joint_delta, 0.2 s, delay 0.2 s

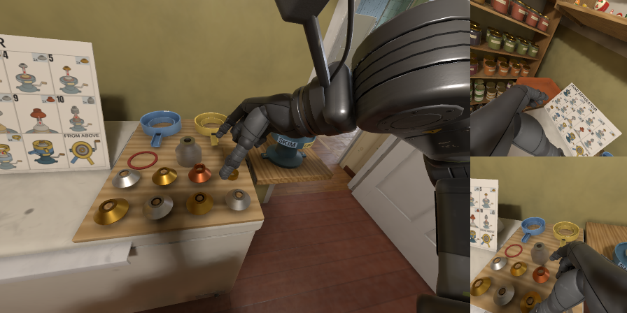R joints 128 56 -66 132 -93 82 -75, 436 -100 163, 11 58 -80, 98 -19 0, 64, tips 15 -8 124, 15 99 126, 6 44 74, -10 40 66, -22 39 60. L joints 68 129 29 109 114 -94 112, 257 344 423, 82 -35 -46, -40 -92 -1, 96, tips 15 12 123, 21 -106 124, 4 -106 125, -13 -107 122, -28 -104 102. Torso joints 107. Base. Head -20 24. Camera 229 -32 329, 70 -31 -64, -33 -94 10

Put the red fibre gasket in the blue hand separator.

R432360434379378441451494t500503500i500499500m500500499r499500500l501500500 B500500500
